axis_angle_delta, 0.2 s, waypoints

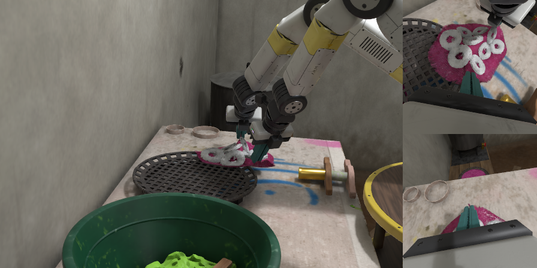R 625 -485 50, 8 -65 -76, -99 -12 0, 2. L 560 -231 74, 27 -47 -84, -86 -50 0, 2. Camera 534 1082 600, 13 -93 -33, -99 -16 4

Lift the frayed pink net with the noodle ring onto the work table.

right position: -1.8 -4.7 -1.2; rotation: -0.24 -0.07 0.97 0.9; gripper: 0.0
left position: -1.9 -4.3 -1.3; rotation: 0.00 0.70 0.71 0.2; gripper: 0.5
